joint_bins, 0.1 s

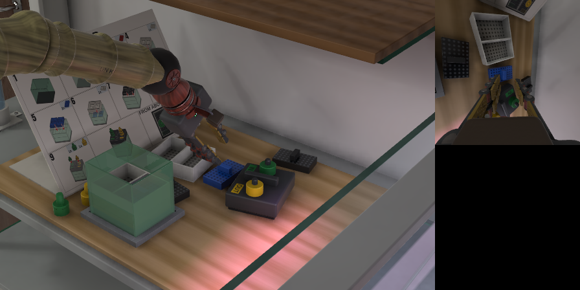R joints -13 14 20 84 3 27 -94, 774 175 959, 57 15 -81, 78 21 59, 36. Torso joints 25. Base. Camera 23 -817 1681, 53 69 -50, 79 -61 0

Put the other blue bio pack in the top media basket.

128 128 129 129 131 127 125 68 128 128 128 128
